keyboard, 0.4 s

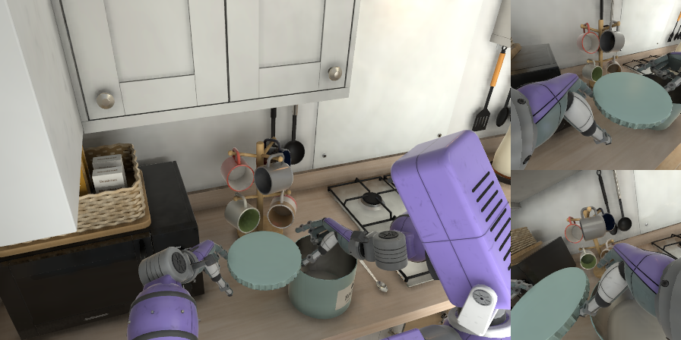R 115 693 764, -82 57 5, -4 -14 99, 63, tips 16 -7 124, 15 98 126, 6 43 74, -10 40 66. L -69 702 679, 53 84 15, 11 10 -99, 60, tips 15 4 125, 15 -99 125, 6 -44 74, -10 -40 66. Camera 877, 0 53 85, 100 0 0

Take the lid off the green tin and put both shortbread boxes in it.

R> a47 f7 w9 q14 j2 x15 thumb 0 3 1 L> a30 f6 s23 k1 q3 l1 x4 index 1 1 0
